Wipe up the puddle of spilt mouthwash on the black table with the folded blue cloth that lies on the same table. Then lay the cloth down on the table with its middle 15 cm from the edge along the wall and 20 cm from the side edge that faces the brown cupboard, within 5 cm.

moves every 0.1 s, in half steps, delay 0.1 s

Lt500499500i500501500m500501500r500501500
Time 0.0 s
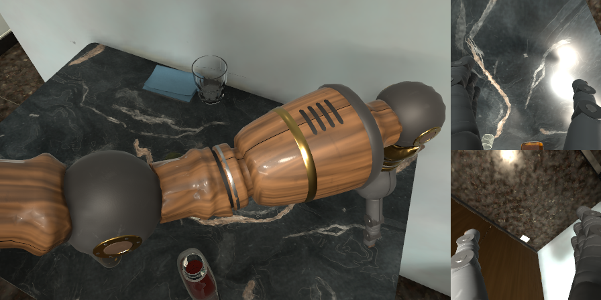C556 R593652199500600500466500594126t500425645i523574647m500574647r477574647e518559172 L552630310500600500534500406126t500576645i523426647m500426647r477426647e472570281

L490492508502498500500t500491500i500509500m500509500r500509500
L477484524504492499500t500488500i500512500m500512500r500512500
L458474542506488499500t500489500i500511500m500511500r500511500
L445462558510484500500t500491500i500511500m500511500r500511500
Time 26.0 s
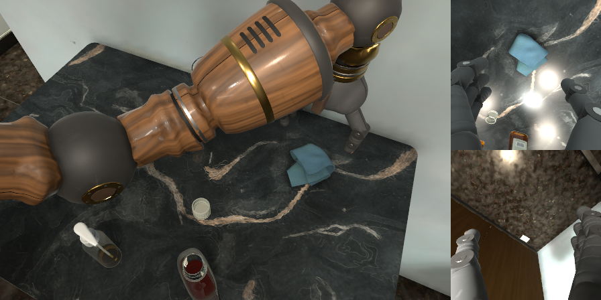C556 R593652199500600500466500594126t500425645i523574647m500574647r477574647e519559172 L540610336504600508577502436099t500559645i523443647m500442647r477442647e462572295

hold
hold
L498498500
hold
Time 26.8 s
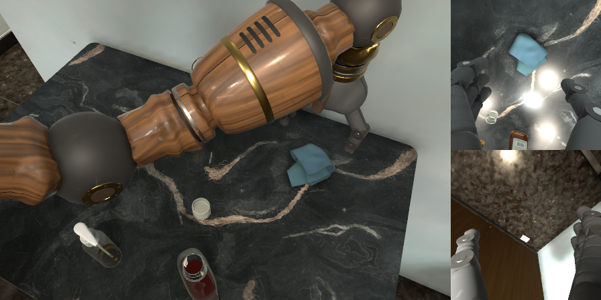C556 R593652199500600500466500594126t500425645i523574647m500574647r477574647e519559172 L540610336504600508577502436099t500559645i523443647m500442647r477442647e462572295

done
